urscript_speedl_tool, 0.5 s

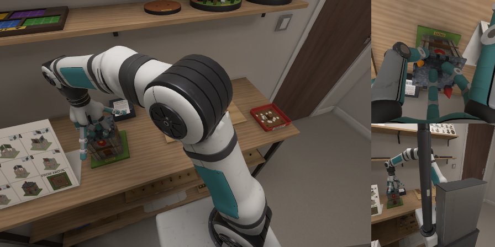R -323 505 391, 1 100 -2, -93 2 37, 33, tips 0 -25 146, 113 -37 129, 14 20 146, -14 19 146, -109 -36 132. Base. Head -18 49. Camera 716, 0 76 65, 100 0 0

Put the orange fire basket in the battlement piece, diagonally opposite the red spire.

speedl(in_tool([0.118, -0.043, -0.012, 0.00, 0.00, 0.02]), a=5)
rq_move(202)
set_thumb([0.000, 0.000, 0.000])
set_index([0.000, 0.000, 0.000])
set_middle([0.000, 0.000, 0.000])
set_ring([0.000, 0.000, 0.000])
set_little([0.000, 0.000, 0.000])
set_base([0.000, 0.000, 0.000])
set_head([0.00, 0.00])
